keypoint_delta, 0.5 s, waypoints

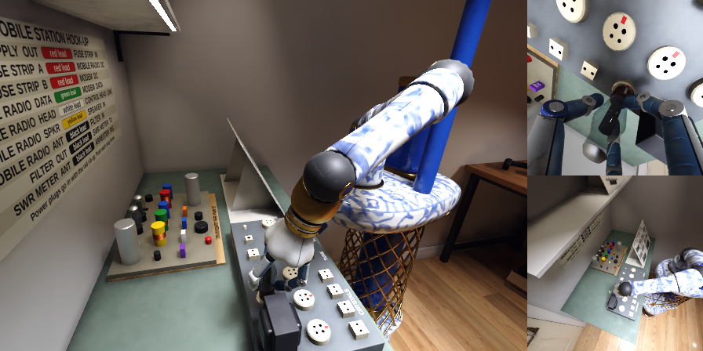R 18 390 388, -32 94 13, 19 20 -96, 33, tips 0 -26 146, 19 10 143, -24 11 146. Base. Camera 497, 1 40 92, 100 -3 0

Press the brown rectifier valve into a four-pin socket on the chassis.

R499488501499500504501502495t500498500i501501500m498501500 B500500500
